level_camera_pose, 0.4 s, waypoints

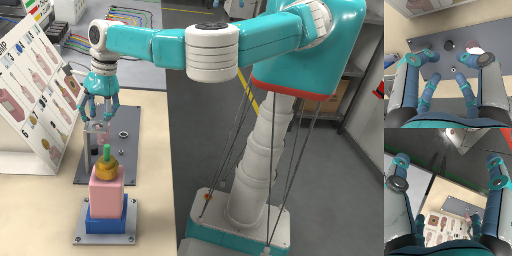R 123 233 1109, 0 100 0, -24 0 -97, 126, tips 0 -73 123, 72 0 123, 0 72 123, -72 0 123. L -180 476 706, -11 99 -13, -62 4 78, 38, tips 0 26 123, 25 0 123, 0 -25 123, -25 0 123. Base. Camera 591, 8 56 83, 99 -14 0
R531558527500600500476500403126t500500500i500500500m500500500r500500500 L455619427489599487438504578038t500500500i500500500m500500500r500500500 B500500500

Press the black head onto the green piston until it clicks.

L454631425489599487438503578038
